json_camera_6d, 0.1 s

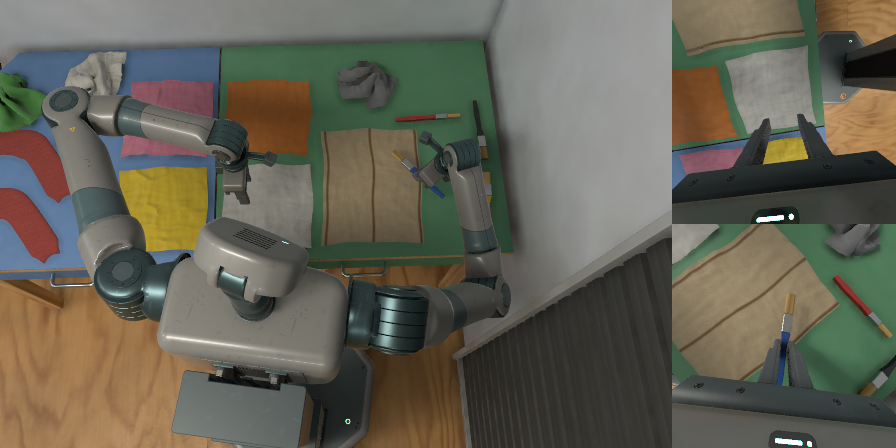R 233 -139 1619, -24 8 97, 72 -66 24, 14. L -226 -86 1458, 0 34 94, 0 94 -34, 50. Base. Camera 2357, 1 -34 -94
{"right": {"position": [0.233, -0.139, 1.619], "rotation": [-0.655, -0.749, -0.098, 0.716, -0.657, 0.236], "gripper": 0.014}, "left": {"position": [-0.226, -0.086, 1.458], "rotation": [1.000, -0.004, 0.004, 0.005, 0.941, -0.339], "gripper": 0.050}, "base": [0.000, 0.000, 0.000]}

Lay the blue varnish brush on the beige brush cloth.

{"right": {"position": [0.205, -0.124, 1.614], "rotation": [-0.779, -0.609, -0.147, 0.555, -0.780, 0.289], "gripper": 0.010}, "left": {"position": [-0.226, -0.086, 1.458], "rotation": [1.000, -0.004, 0.004, 0.005, 0.941, -0.339], "gripper": 0.050}, "base": [0.000, 0.000, 0.000]}
